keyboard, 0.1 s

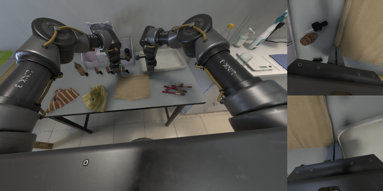R 42 533 538, 0 100 1, -10 -1 99, 2. L -182 539 516, 0 100 0, 10 0 -100, 2. Base. Head -5 58. Camera 560, 0 85 53, 100 0 0

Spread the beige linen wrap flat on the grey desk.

R> z2 L> a1 r1 x2
